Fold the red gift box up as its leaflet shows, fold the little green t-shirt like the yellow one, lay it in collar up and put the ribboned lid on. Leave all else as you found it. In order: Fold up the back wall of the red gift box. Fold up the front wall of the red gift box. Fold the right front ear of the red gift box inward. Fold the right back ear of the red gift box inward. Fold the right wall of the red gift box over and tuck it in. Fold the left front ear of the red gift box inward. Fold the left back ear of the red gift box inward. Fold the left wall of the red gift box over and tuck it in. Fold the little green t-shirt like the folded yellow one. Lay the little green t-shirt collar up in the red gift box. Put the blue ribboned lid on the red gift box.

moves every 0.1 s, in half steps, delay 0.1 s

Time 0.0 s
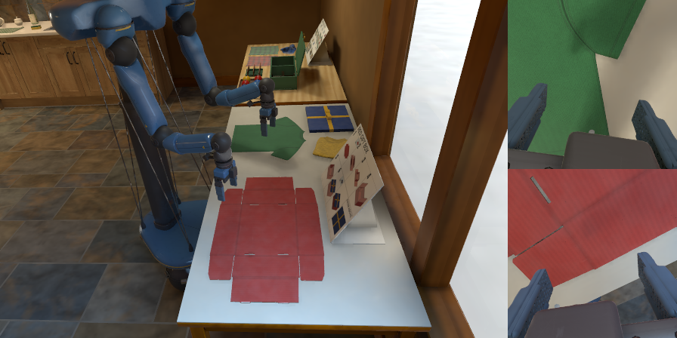C534 R458721539500600500458500409094e392677582 L504713648500600500458500409094e436678683

hold
B501498501
B503493503
B505486505
B508479508
B511472510
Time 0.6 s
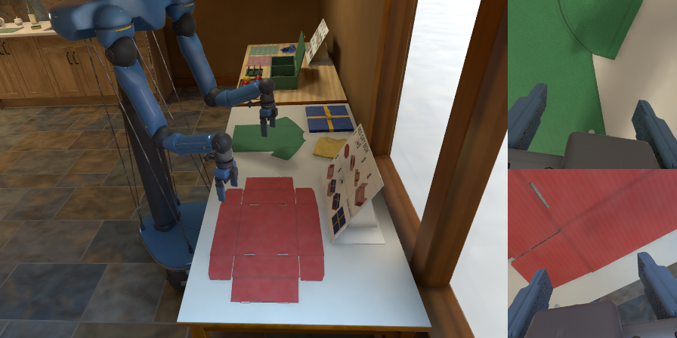C534 R459721537500600500459500409094e392677579 L504713646500600500459500409094e436678681

B513466513
B515461515
B518456517
B520451519
B522447521
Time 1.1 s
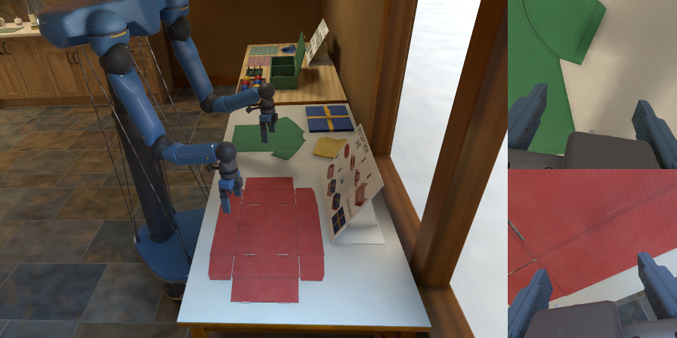C534 R465721519500600500464500407094e395677559 L503713630500600500464500407094e434678663

B523443522
B524440523
B525437524
B526436525
B527435526
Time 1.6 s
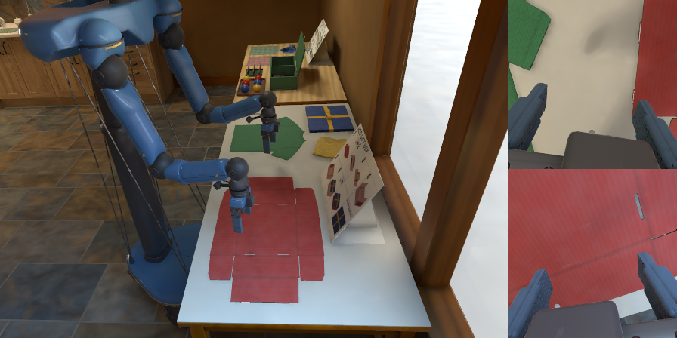C534 R475721492500600500473500404094e403677527 L504713606500600500473500404094e432678634

B527435526
B526436525
B526437524
B525439524
B524441523
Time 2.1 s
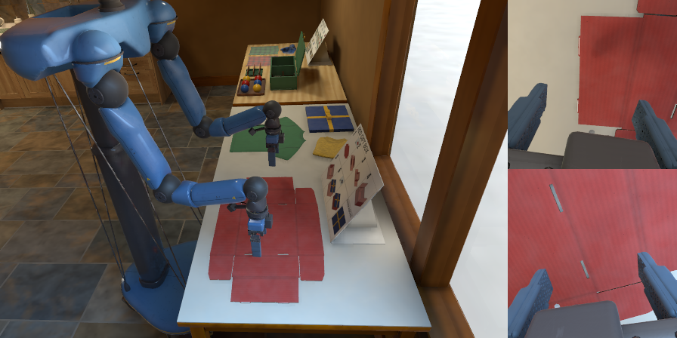C534 R490721464500600500482500402094e414677492 L507713581500600500482500402094e433678601

B522444522
B521448520
B519452518
B517458516
B514463514
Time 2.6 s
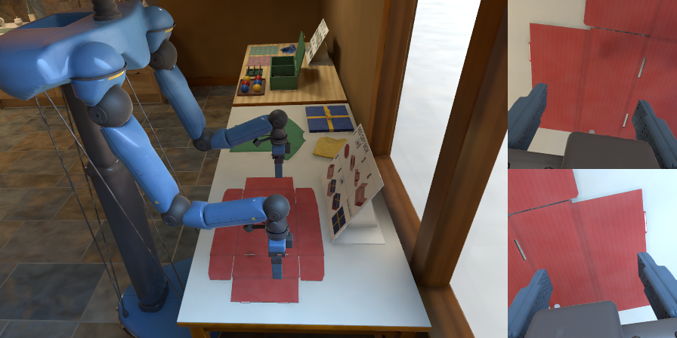C534 R504721442500600500490500401094e427677464 L512713560500600500490500401094e436678574

B512469512
B510475510
B507482507
B504489505
B502495502
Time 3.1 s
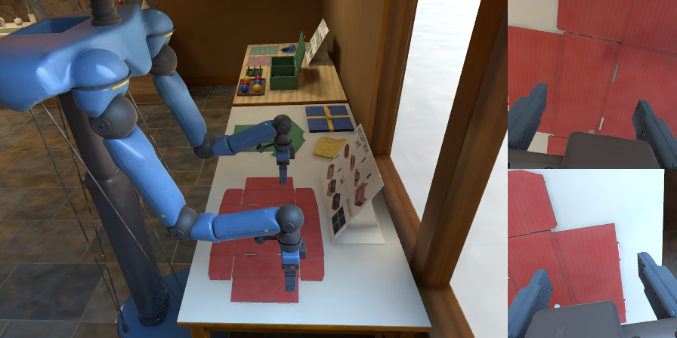C534 R511722432500600500494500400094e434677449 L515713550500600500494500400094e439678560

hold
hold
hold
hold
hold
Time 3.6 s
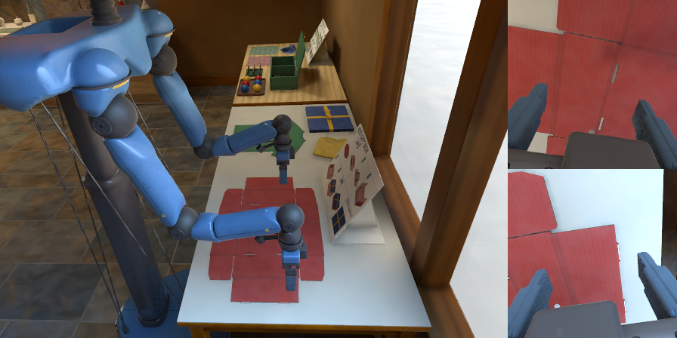C534 R512721433500600500494500400094e435677448 L515713550500600500494500400094e439678559

R508500522500486500500 L495506491
R513500547500470500500 L487514484
R515500557500464500500 L484516482
R515500554500466500500 L487516481
R516500550500468500500 L487516481
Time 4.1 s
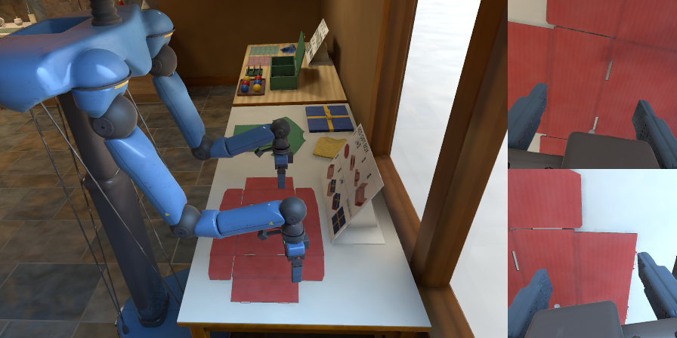C534 R514721442500600500515500401094e436677450 L512716547500600500494500400094e437679558

R515502547500468500500 L485516480
R517504545501468498500 L487516481
R515502544501468498500 L487516481
R515502544500468500500 L485514480
R514504543500468500500 L485514480
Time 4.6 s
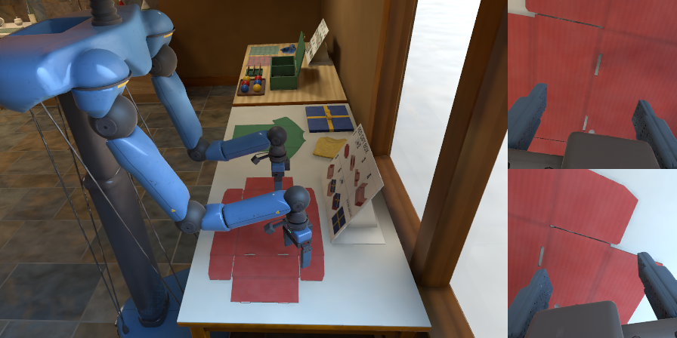C534 R519722455500600500545500411094e439676454 L509720541500600500494500400094e433680557

R513504540500470500500 L487516481
R516504537502470501500 L487516481
R517504535502470501500 L487516481
R516504534500470500500 L488516480
R514504533501472498500 L485516480
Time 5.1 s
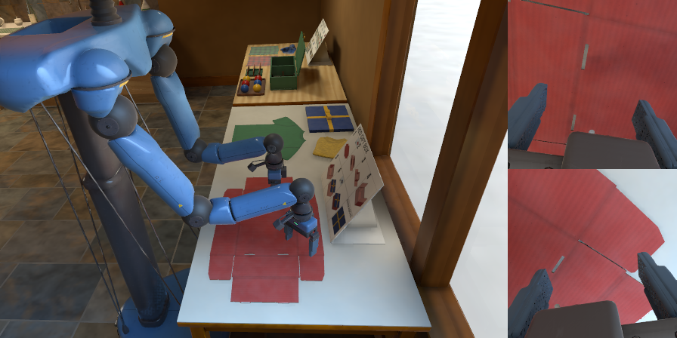C534 R523724465499600500569500427094e444674457 L505725536500600500494500400094e430680557

R514504530501472498500 L485514480
R515504528500472500500 L487514481
R515506528500472500500 L487516481
R515510526500472500500 L485516480
R515510526500474500500 L487516481
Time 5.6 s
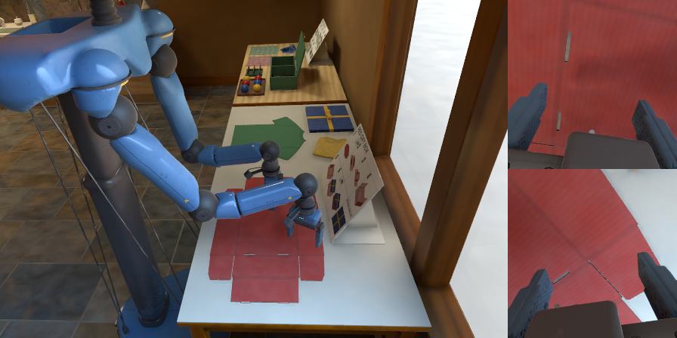C534 R527725474500600500586500449094e448671461 L502729530500600500494500400094e427681556

R515512523501474498500 L487516481
R516514521501474498500 L485516480
R516516521500474500500 L485514480
R515516520500476500500 L489514483
R516516518500476500500 L493508489
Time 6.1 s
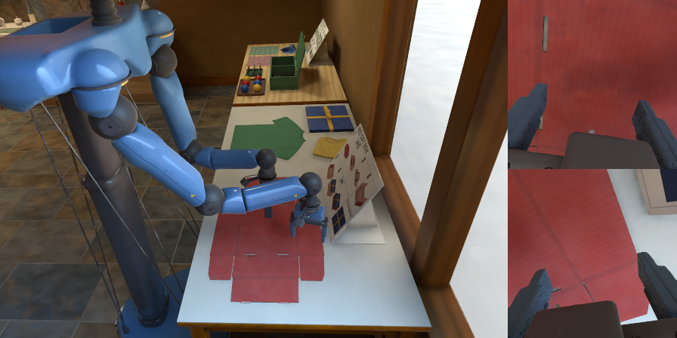C534 R532729480500600500596500472094e453668464 L498734525500600500494500400094e425681556

R514516517500476500500
R516516516501476498500 L500500500
R514518514501478498500
R509510508500488500500
R502502501500496500500
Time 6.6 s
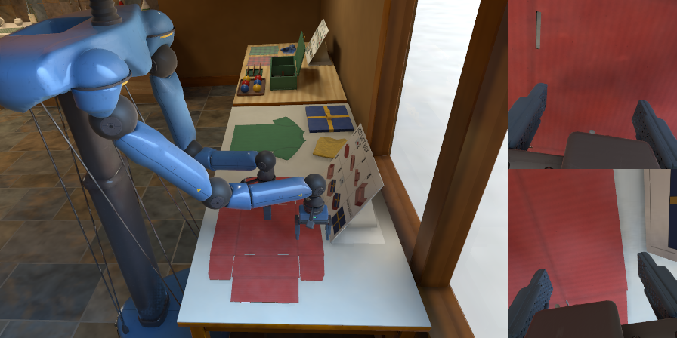C534 R536734484500600501600500493094e458664466 L497734524500600500494500400094e424681556

hold
hold
R500500500
hold
R499502502 L500502500
R497508500499500502500 L499510502
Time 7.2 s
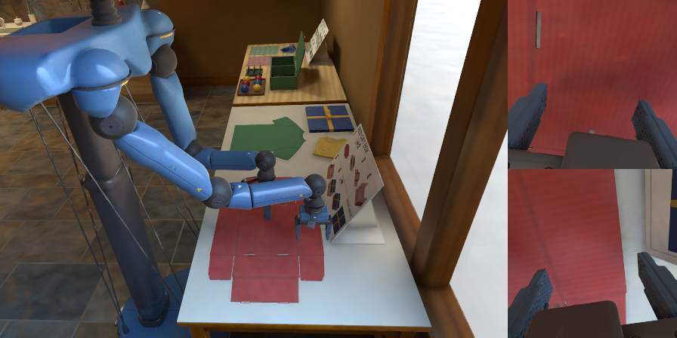C534 R536734484500600501600500494094e459664466 L497734524500600500494500400094e424681556

R496512499500500503500 L499516502
R497512500500500503500 L499516502
R494512500500500503500 L499514502
R496512502500500503500 L502512501
R497512500 L500512500
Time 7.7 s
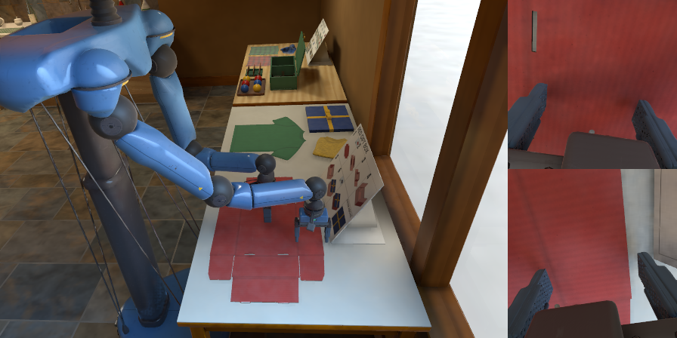C534 R535738484497600501600503494094e460663467 L497738525500600500494500400094e424681556

R498508499 L500512500
R498508499 L499510502
R498508499 L500508500
R500506500 L500508500
R500506500 L500510500
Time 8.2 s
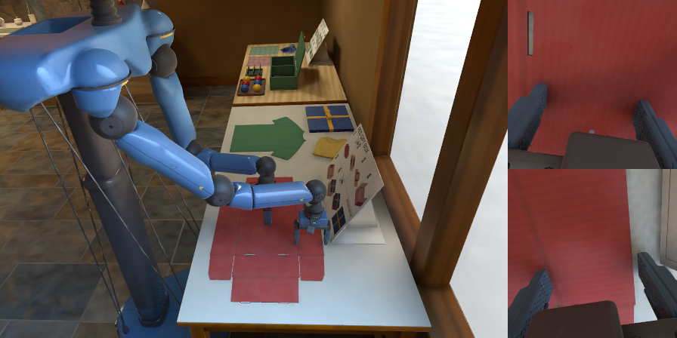C534 R534740484497600501600503494094e461662467 L497741525500600500494500400094e424681556

R502508501 L500512500
R502508501 L500516500
hold
hold
R497504500
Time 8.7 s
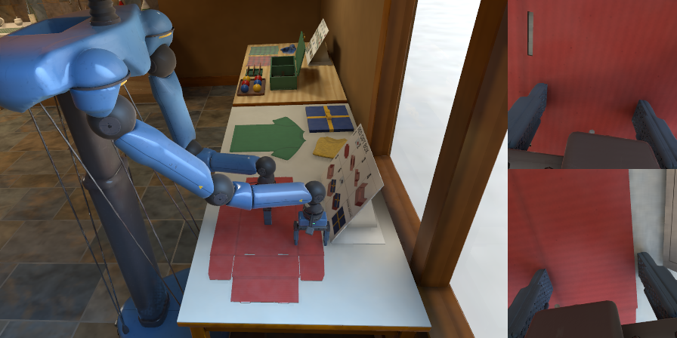C534 R534741484497600500600503494094e461662467 L497741525500600500494500400094e424681556

R494504500
R494502500
R494502500
R493502499
R493502499500500503500
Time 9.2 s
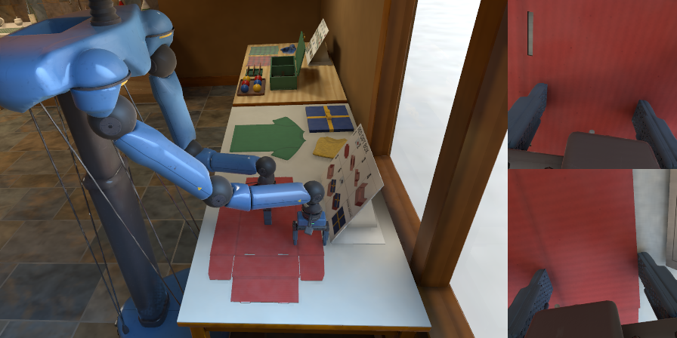C534 R533741484498600500600502494094e459663467 L497741525500600500494500400094e424681556

hold
R494500500
R494498500
R494496500
R494496500 L500516500
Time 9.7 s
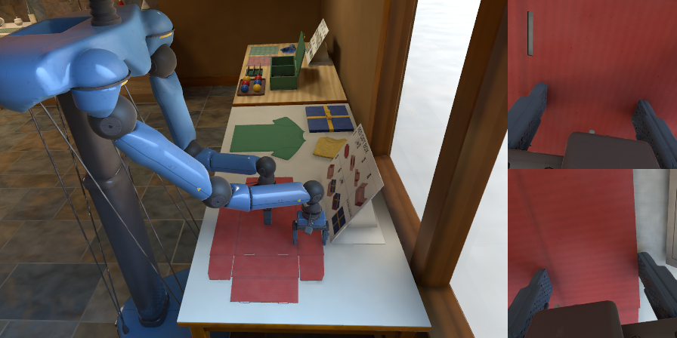C534 R533741484498600500600502494094e459664466 L497741525500600500494500400094e424681556

hold
R494498500
R494496500
R493490502
R493486502
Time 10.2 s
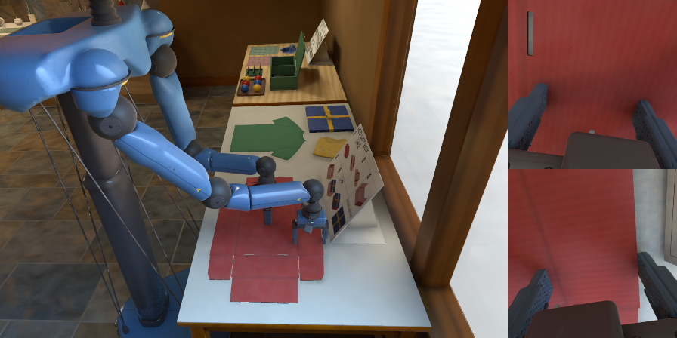C534 R533739484498600500600502493094e458664466 L497741525500600500494500400094e424681556

R492484501
R490484502
R490482502
R497482500
R498490499
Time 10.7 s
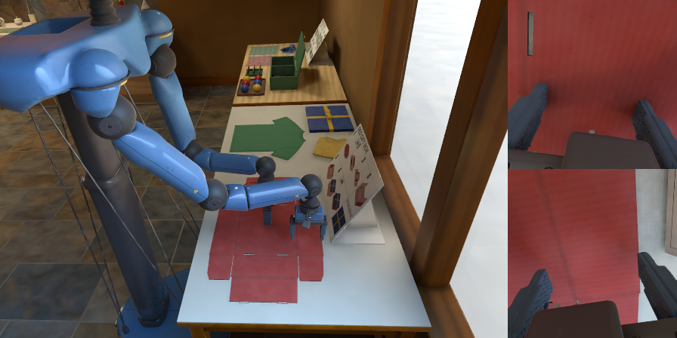C534 R531734485497600501600503494094e456666466 L497741525500600500493500400094e424681556

hold
hold
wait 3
R506502502
hold
R504502501
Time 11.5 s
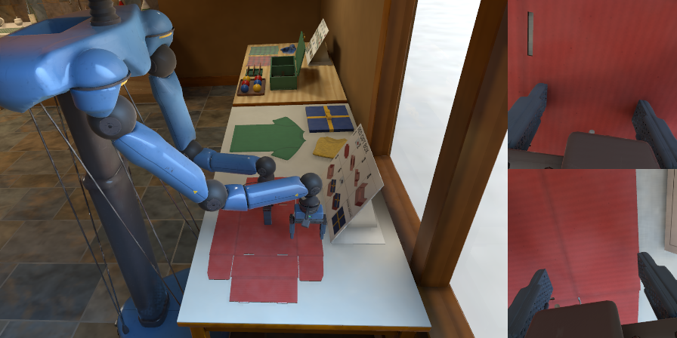C534 R531733485497600501600503494094e456666466 L497741525500600500493500400094e424681556

hold
hold
R508506522
R512508544
R514508551
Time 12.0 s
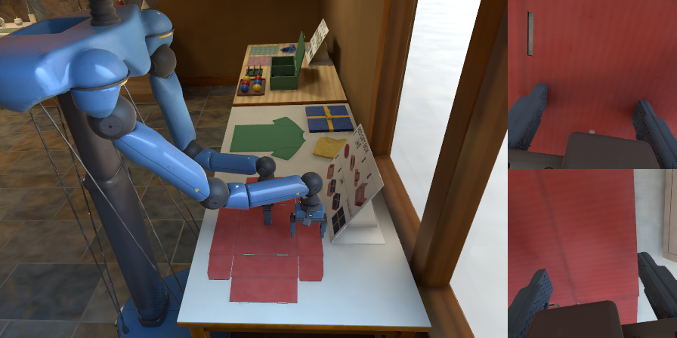C534 R532734488497600501600503494094e457665467 L497741525500600500493500400094e424681556

R514508548500502500500
R512510544
R512510539
R509510533
R510510529
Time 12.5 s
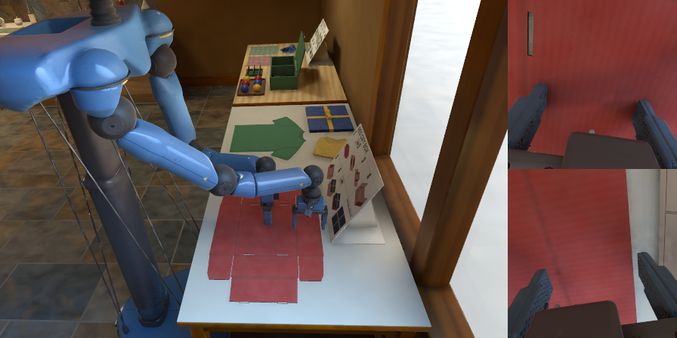C534 R534736500497600500600503493094e463659474 L497741525500600500493500400094e424681556

R508510525
R505510519
R504512514
R504514511
R502514510
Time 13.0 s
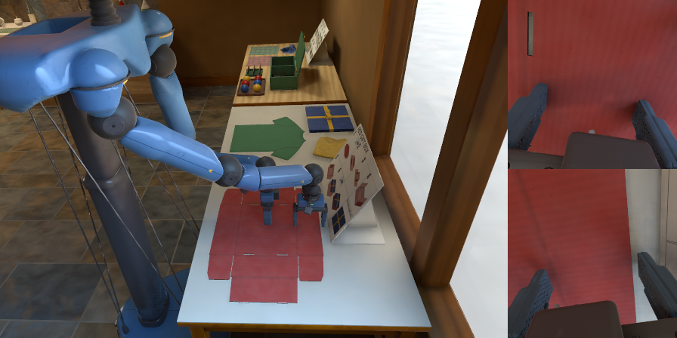C534 R535739506497600501600503493094e468653478 L497741525500600500493500400094e424681556

R504514508
R503512505
R502508504
R500504503
R497504500
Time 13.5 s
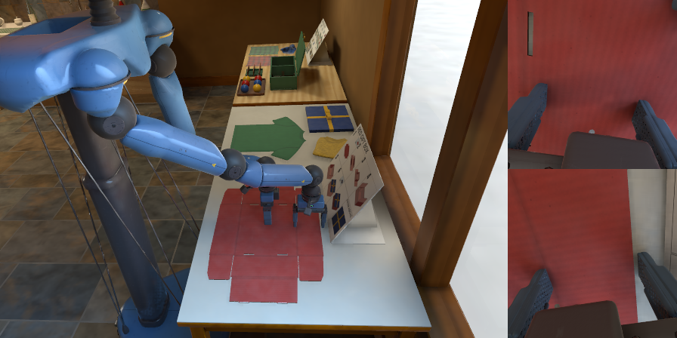C534 R536741508497600501600503493094e471649480 L497741525500600500493500400094e424681556

R494504500
R492504501
R492502501
R493502499
R493502499
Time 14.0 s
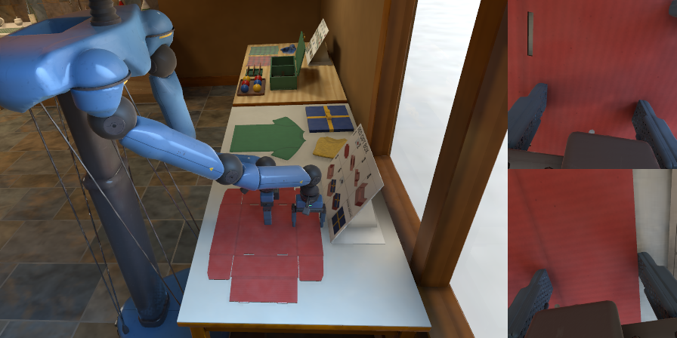C534 R535741508498600501600502493094e468652480 L497741525500600500493500400094e424681556

R492500501
R492498501
R492496501
R490496499
R490496499500500506500
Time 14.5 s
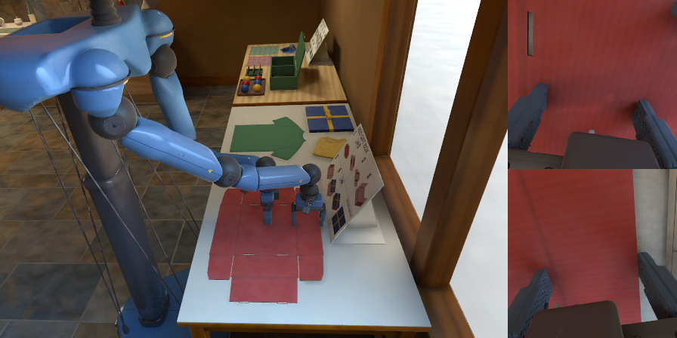C534 R534740508498600501600502493094e466654479 L497741525500600500493500400094e424681556

R490494499
R490492499499500507500
R490492499501500508500
R490492499501500508500
R490494499
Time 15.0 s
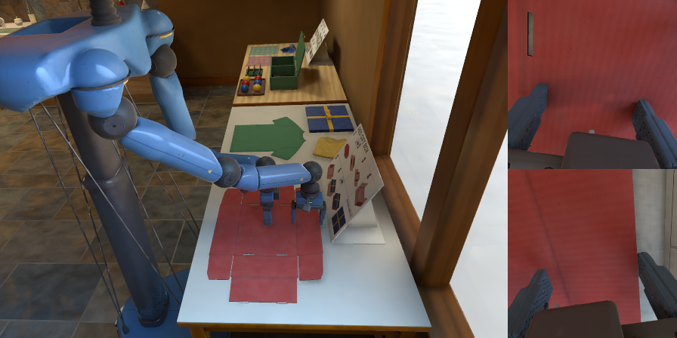C534 R534737508495600501600505493094e466654479 L497741525500600500493500400094e424681556

hold
hold
hold
R492498501
R489490501
R486488501
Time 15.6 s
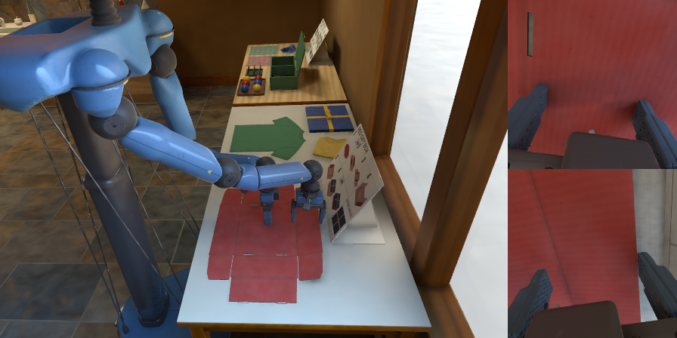C534 R534736508495600501600505493094e466654479 L497741525500600500493500400094e424681556

R486490501
R484490500
R486490498
R484492497
R484492494
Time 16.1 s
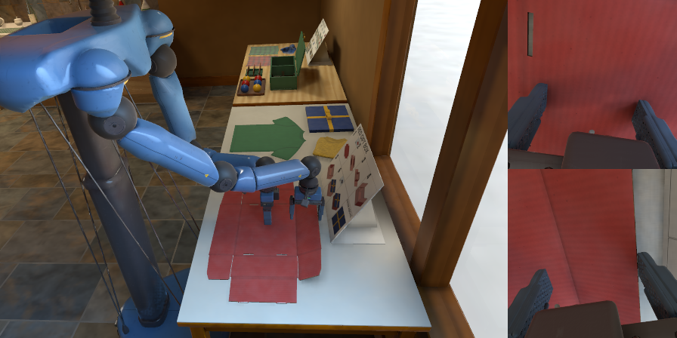C534 R532732508495600501600505493094e463658478 L497741524500600500493500400094e424681556

R484492492
R495488491
R496490486
R495492481
R492492475
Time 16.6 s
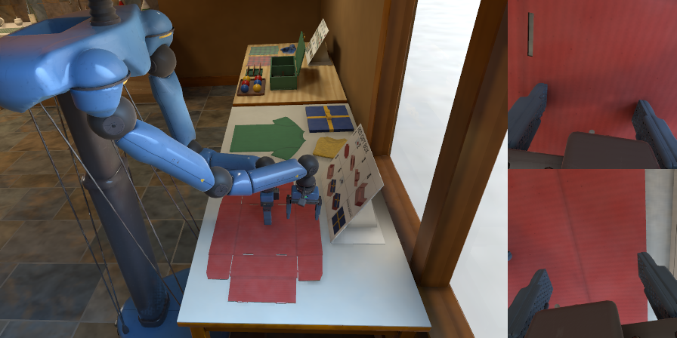C534 R529729505494600501600506493094e459661476 L497741525500600500494500400094e424681556

R492492472
R492494470
R490496468
R489496467
R489496467
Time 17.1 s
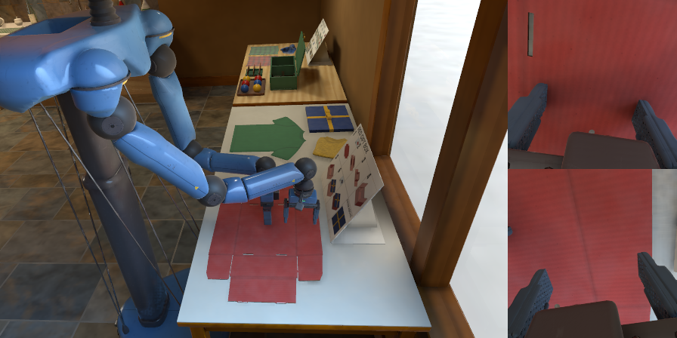C534 R525726497494600501600507493094e455666471 L497741525500600500494500400094e424681556

R486498467498500499500
R482498469500500497500
R481498473500500497500
R482500477500500497500
R480500483498500496500
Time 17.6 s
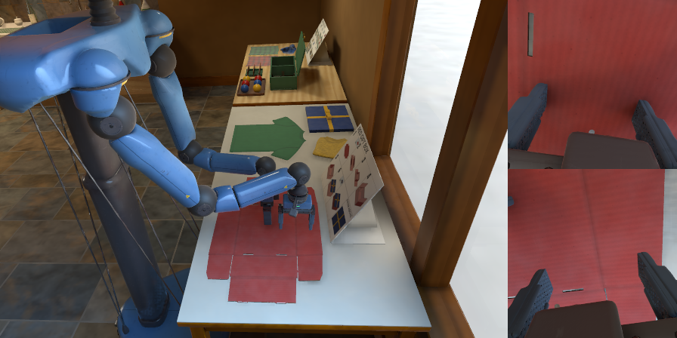C534 R520725488496600501600504493094e447671466 L497741525500600500494500400094e424681556

R478500489
R475502492500500497500
R474502494500500497500
R474502497
R474502499500500500500
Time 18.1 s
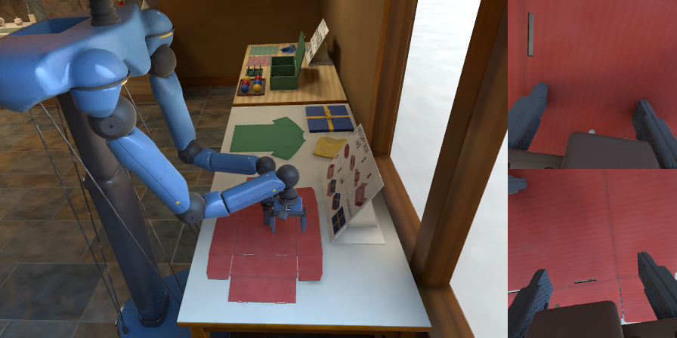C534 R513725485500600500600500493094e438676463 L497741525500600500494500400094e424681556

R476502501500500500500
R480502502
R483502501
R483504501
R486504501
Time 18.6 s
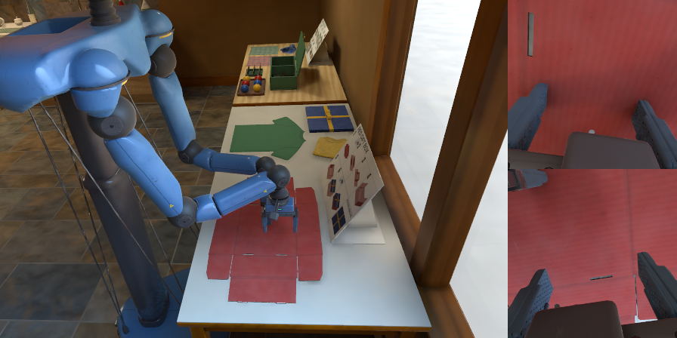C534 R507725486500600500600500493094e432678462 L497741525500600500494500400094e424681556

R489502501
R492502501500500500500
hold
hold
hold
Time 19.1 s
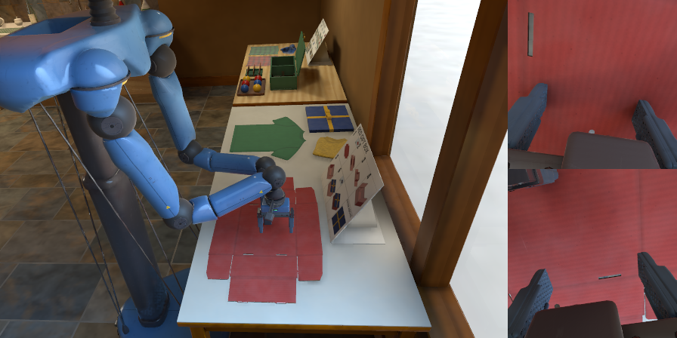C534 R504725486500600500600500492094e429679462 L497741525500600500494500400094e424681556

R516496500
R527494499
R528492498
R528492498
R528492498
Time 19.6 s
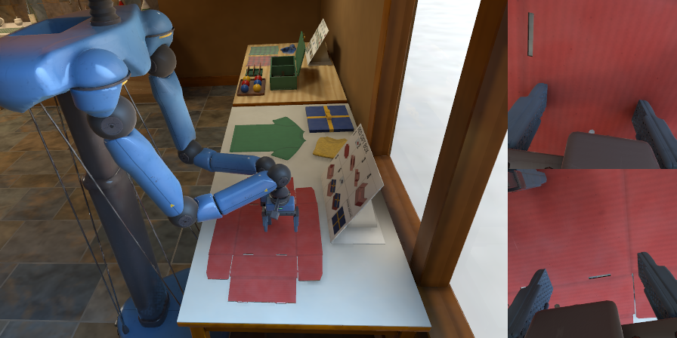C534 R508723485500600500600500493094e433678462 L497741525500600500494500400094e424681556

R530492499
R530492499
R527494499
R517496499
hold
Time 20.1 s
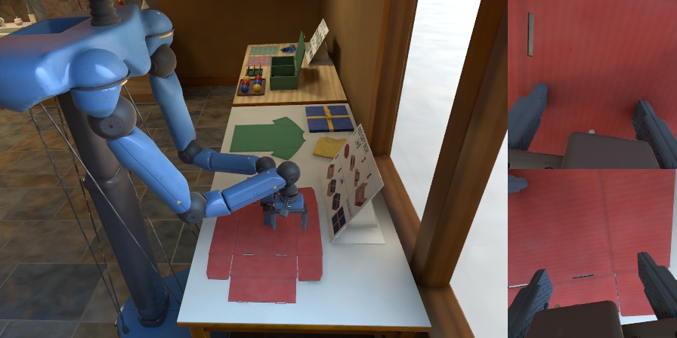C534 R515721485500600500600500492094e439675464 L497741525500600500494500400094e424681556

hold
hold
R522508514
R543514526500500503500
R549516528
R545516527
